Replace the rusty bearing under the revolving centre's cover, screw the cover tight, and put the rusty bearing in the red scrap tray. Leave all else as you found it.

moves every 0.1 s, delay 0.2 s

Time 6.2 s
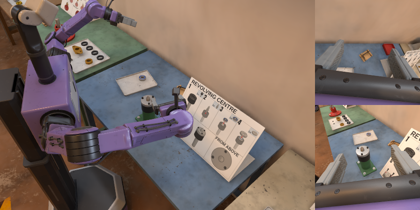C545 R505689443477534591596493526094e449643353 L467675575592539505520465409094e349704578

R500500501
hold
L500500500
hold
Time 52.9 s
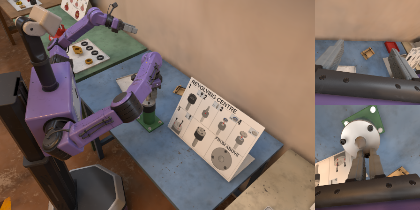C545 R490730490500600500458500591014e471665409 L467685575592539505520465409094e350714578

R502500499500567500500
R500500499500573500500
R498500500500574500500e498496500
R497500500500574500500
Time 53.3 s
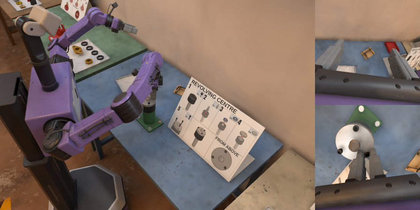C545 R491730490500600500513500599014e471665409 L467685575592539505520465409094e350714578

R497500502500574500500
R498500503500574500500
R500500503500574500500
R501500502500574500500
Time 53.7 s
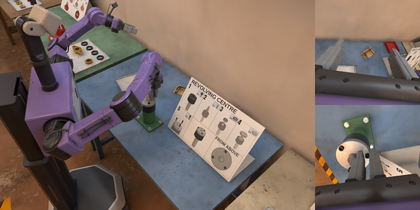C545 R490730490500600500585500552014e470664409 L467685575592539505520465409094e350714578

R502500500500574500500
R502500499500574500500e498497500
R502500498500574500500
R502500498500575500500
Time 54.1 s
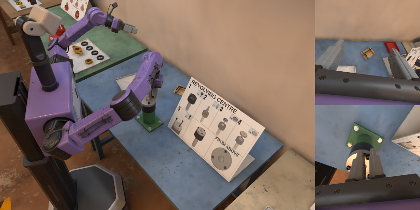C545 R491730491500600500594500466014e470664410 L467685575592539505520465409094e350714578

R501499498500575500500
R501499498500574500500
R500499498500574500500
R499500498500574500500e497495500
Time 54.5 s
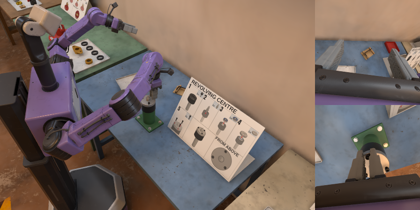C545 R491730490500600500532500405014e469663410 L467685575592539505520465409094e350714578

R498500499500574500500
R497500501499574500500
R497500503500574500500
R498500503500574500500
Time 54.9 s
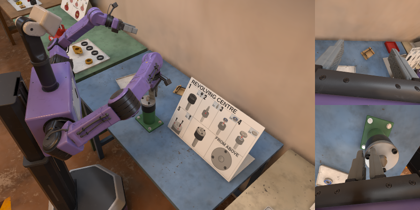C545 R491730489500600501446500416014e469662409 L467685575592539505520465409094e350714578

R499500501500574500500
R500500498500570501500
R500500497500550501500
R500500498500526500500
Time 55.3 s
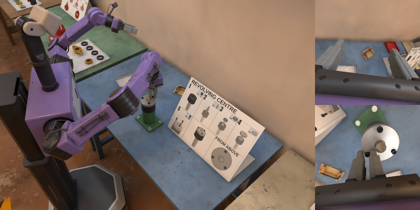C545 R490730490500600500401500489014e468661411 L467685575592539505520465409094e350714578

hold
hold
hold
R500500500500500500486
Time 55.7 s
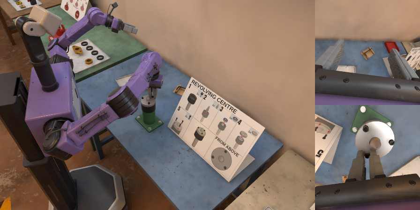C545 R490730490500600500402500522014e467660410 L467685575592539505520465409094e350714578

hold
hold
hold
R500500500500495501500
R500500500500475501500
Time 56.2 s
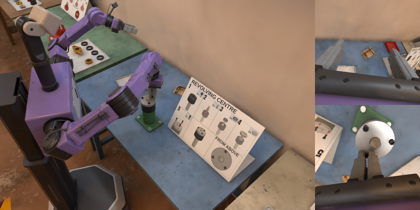C545 R490730490500600500402500522009e467660410 L467685575592539505520465409094e350714578

R500500500500451500500e501501499
R500500500501433500500
R500500500501427500500
R500500500500426500500
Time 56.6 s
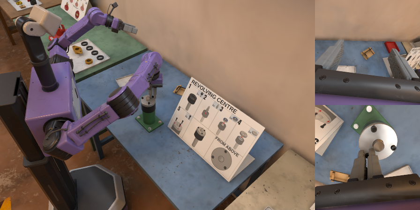C545 R490730490500600500401500487009e468661410 L467685575592539505520465409094e350714578

R500500500500426500500
R500500500500426500500
R500500500501426500500
R500500500501426500500
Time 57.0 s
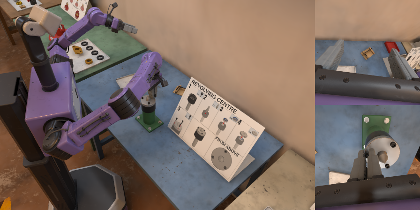C545 R490730490500600500448500415009e469662410 L467685575592539505520465409094e350714578

R500500500501425500500
R500500500501425499500
R500500500501426500500e500500499
R500500500501426500500
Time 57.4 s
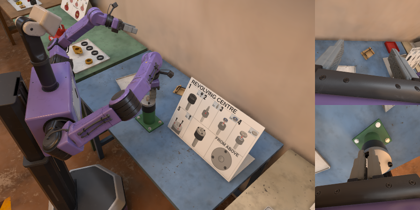C545 R490730490499600500534500406009e469663409 L467685575592539505520465409094e350714578

R500500500500426500500
R500500500500426500500
R500500500500426500500
R500500500500426500500
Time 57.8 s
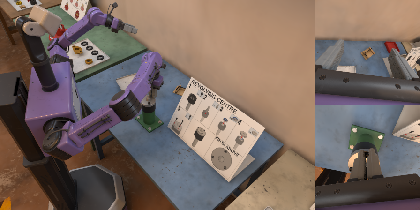C545 R490730490500600500595500468009e470664409 L467685575592539505520465409094e350714578

R500500500501425500500
R500500500501425500500
R500500500501426500500
R500500500500426500500
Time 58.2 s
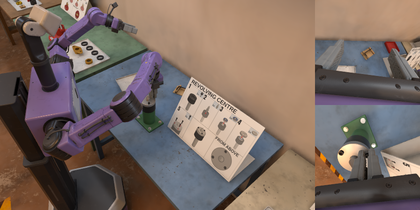C545 R490730490500600500584500554009e470664409 L467685575592539505520465409094e350714578

R500500500500426500500
R500500500500426500500
R500500500500430500500
R500500500500451500500
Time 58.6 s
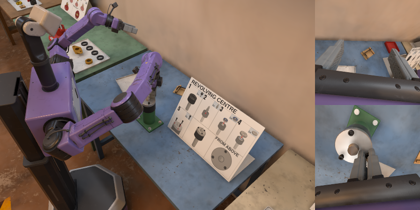C545 R491730490500600500511500599009e471665409 L467685575592539505520465409094e350714578

R500500500500474500500
hold
hold
hold
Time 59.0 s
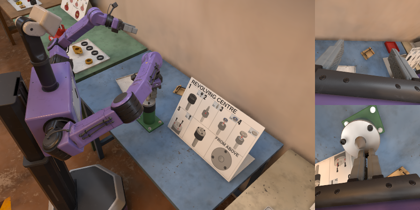C545 R491730490500600500457500591009e471666409 L467685575592539505520465409094e350714578

R500500500500500500510
R500500500500500500505
hold
hold
R500499500500504500500
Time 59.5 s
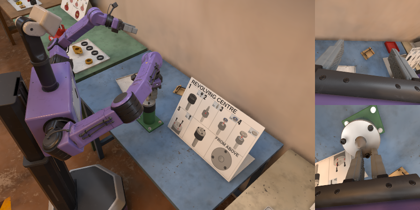C545 R491730490500600500457500590015e471666409 L467685575592539505520465409094e350714578

R501500500500523500500
R503500500500546500500e498497500
R502501499500562500500
R501500498500568500500
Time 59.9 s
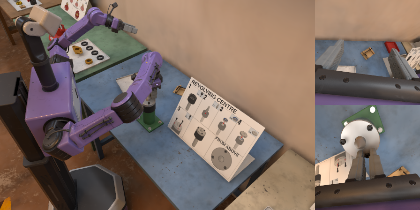C545 R491730490500600500463500593014e471666409 L467685575592539505520465409094e350714578

R499500499500568500500
R498500500500569500500
R497500502500569500500
R497500503500569500500
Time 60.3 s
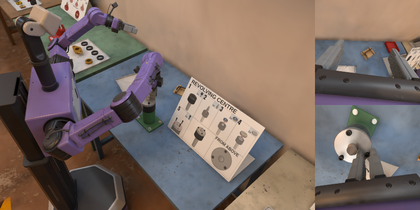C545 R491730489500600500539500592014e470665409 L467685575592539505520465409094e350714578

R499500503500568500500
R500500502500568500500
R501500501500569500500e498497502
R502500500500569500500
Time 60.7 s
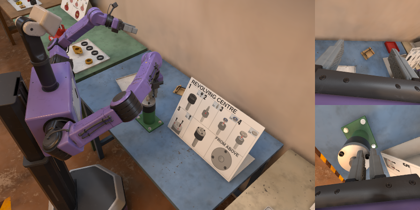C545 R490730490500600500594500534014e470665409 L467685575592539505520465409094e350714578

R502499499500569500500
R502499498500568500500
R502500498500569500500
R501500498500569500500
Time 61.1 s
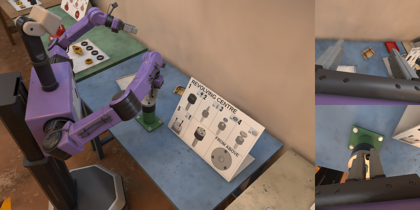C545 R491730491500600500589500454014e470664410 L467685575592539505520465409094e350714578

R501500498500569500500e497495500
R500500498500568500500
R499500498500568500500
R498500498500569501500
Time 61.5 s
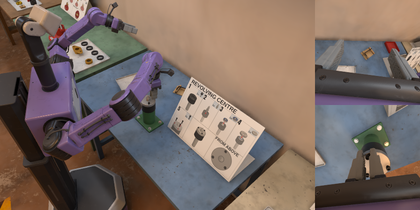C545 R491730490500600501525501403014e470663409 L467685575592539505520465409094e350714578

R498499500500569501500
R498500501500569501500
R498500503499568500500
R498500503499568500500
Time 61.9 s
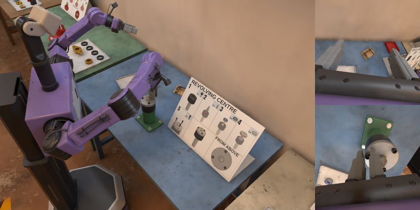C545 R491730489500600501446500416014e469662409 L467685575592539505520465409094e350714578

R499499501500569500500
R500500498500565500500
R501500497500546500500e497495499
hold
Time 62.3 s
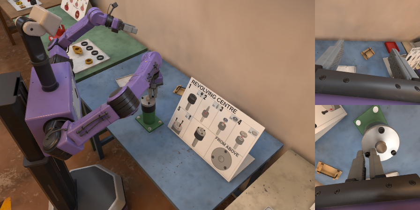C545 R490730490500600500402500482014e468661411 L467685575592539505520465409094e350714578

hold
hold
R500500500500500500500
hold
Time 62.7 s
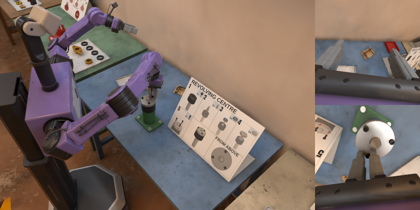C545 R491730490500600500403500523014e467660411 L467685575592539505520465409094e350714578

hold
R500500500500500500486
hold
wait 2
R500500500500496500500
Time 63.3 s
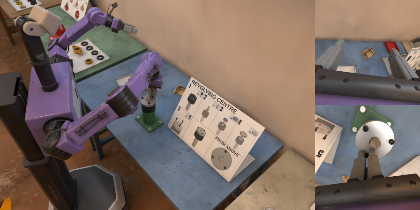C545 R490730490500600500403500523009e467660411 L467685575592539505520465409094e350714578

R500500500500475500500
R500500499500451500500
R500500499500433500500
R500500499500427500500
R500500500500426500500
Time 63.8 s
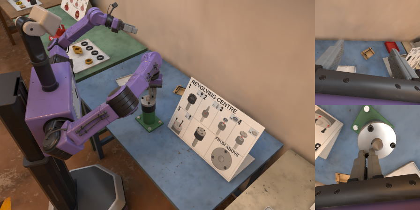C545 R490730490500600500400500499009e467660410 L467685575592539505520465409094e350714578

R500500500501426500500
R500500500501426500500
R500500500500426500500
R500500500500426500500
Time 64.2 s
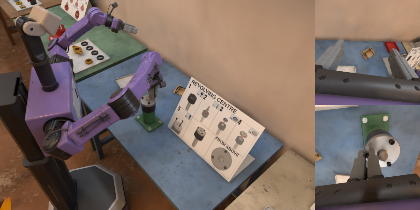C545 R490730490500600500438500422009e469662410 L467685575592539505520465409094e350714578

R500500500500426500500
R500500500501425500500
R500500500501425500500
R500500500501426500500e500499499
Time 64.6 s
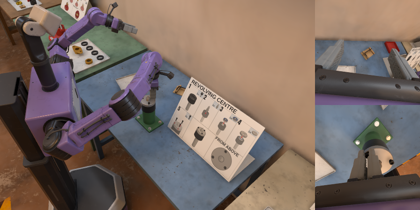C545 R490730490500600500522500402009e469663409 L467685575592539505520465409094e350714578

R500500500500426500500
R500500500500426500500
R500500500500426500500
R500500500501426500500
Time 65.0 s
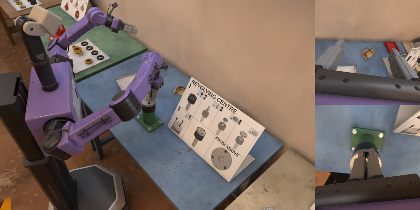C545 R490730490500600500590501456009e470663409 L467685575592539505520465409094e350714578

R500500500501426500500
R500500500501425500500
R500500500500425500500
R500500500500425500500
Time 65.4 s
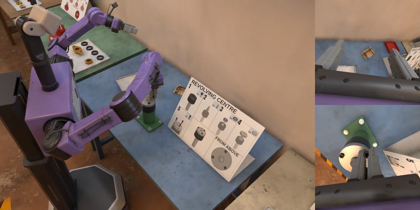C545 R490730490500600500591500543009e470664409 L467685575592539505520465409094e350714578

R500500500500426500500
R500500500501426500500
R500500500501430500500
R500500500500451500500
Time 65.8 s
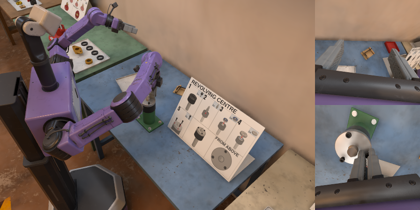C545 R490730490500600500523500597009e471665409 L467685575592539505520465409094e350714578

R500500500500475500500
hold
hold
hold
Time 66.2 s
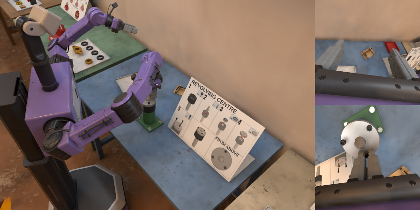C545 R490730490499600500459500591009e471665409 L467685575592539505520465409094e350714578

R500500500500500500510
R500500500500500500505
hold
hold
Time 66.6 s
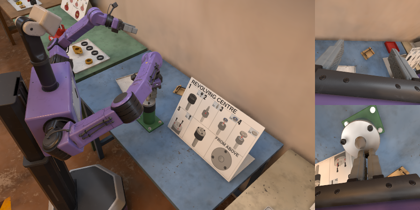C545 R490730490499600500458500591019e471666409 L467685575592539505520465409094e350714578

R501500499500513500500
R502500499500537500500
R503501499500559500500e498497500
R502501499500571500500
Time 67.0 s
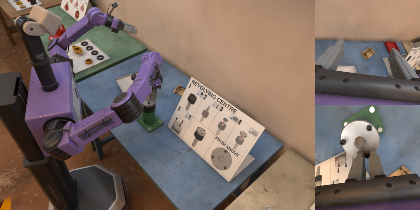C545 R491730490499600500465500594014e471666409 L467685575592539505520465409094e350714578

R499500499500574500500
R497500500500574500500
R497499502500574500500
R498500503500574500500
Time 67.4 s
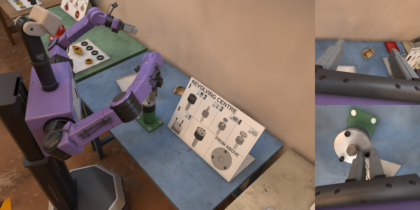C545 R491730489500600500546500589014e470665409 L467685575592539505520465409094e350714578

R499500503500575500500
R500500502500574500500
R501500501500574500500
R502500500500574500500
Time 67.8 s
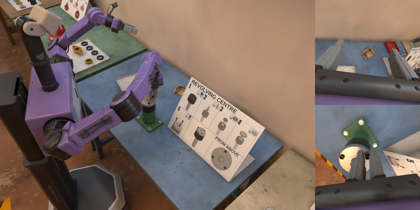C545 R490730490500600500598500520014e470664409 L467685575592539505520465409094e350714578

R502500499500574500500e498496501
R502500498500574500500
R501499498500574500500
R501500498500575500500
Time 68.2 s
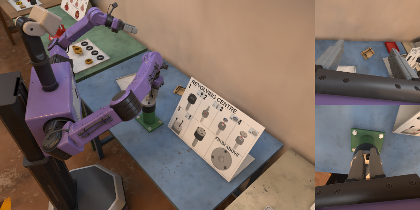C545 R491730490500600500577500436014e470664410 L467685575592539505520465409094e350714578

R500500498500574500500
R500500498500574500500
R499500498500574501500
R498500500500575501500e496495501
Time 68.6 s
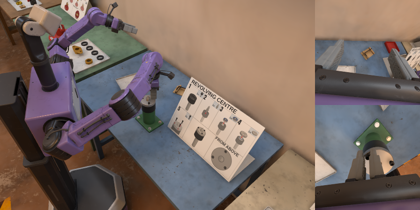C545 R491730490500600500499500400014e469663409 L467685575592539505520465409094e350714578

R497500501500574501500
R497500503499574500500
R498499502500574500500
R500500500500574500500
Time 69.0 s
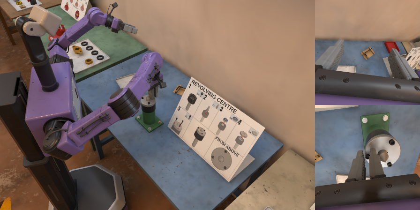C545 R491730490500600501421500439014e468662410 L467685575592539505520465409094e350714578

R501500498500561500500
R501500497500537501500
R500499499500515500500
R500499500500503500500
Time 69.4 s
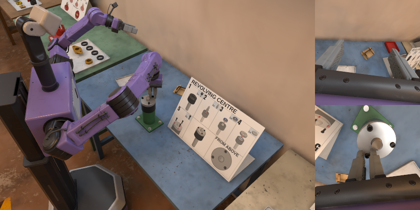C545 R490730490500600500401500516014e468660410 L467685575592539505520465409094e350714578

hold
R500500500
R500500499500500500486
hold
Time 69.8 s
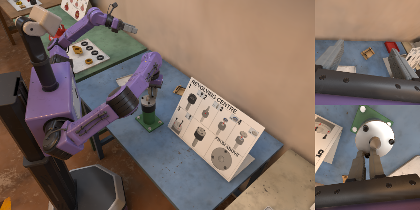C545 R490730490500600500403500523014e467660410 L467685575592539505520465409094e350714578

hold
hold
R500500500500486500500
R500500500500463500500
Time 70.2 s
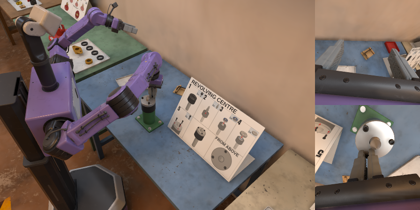C545 R490730490500600500403500523009e467660410 L467685575592539505520465409094e350714578

R500500500500440500500
R500500500500429500500
R500500500500426500500
R500500500500426500500
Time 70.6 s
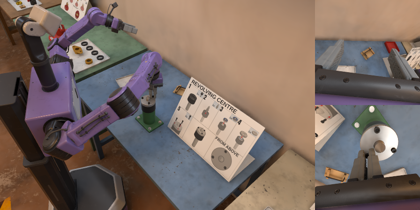C545 R490730490500600500403500477009e468661410 L467685575592539505520465409094e350714578

R500500500500426500500
R500500500500426500500
R500500500501426500500
R500500500501425500500
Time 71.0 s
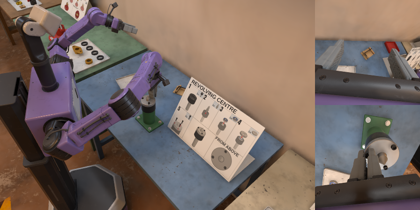C545 R490730490500600500457500410009e469662410 L467685575592539505520465409094e350714578

R500500500501425500500e500500499
R500500500500425500500
R500500500500426500500
R500500500500426500500
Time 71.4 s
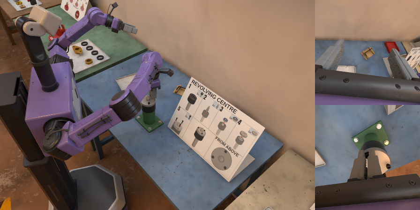C545 R490730490500600500544500410009e470664409 L467685575592539505520465409094e350714578

R500500500501426500500
R500500500501426500500
R500500500501426500500
R500500499500426500500
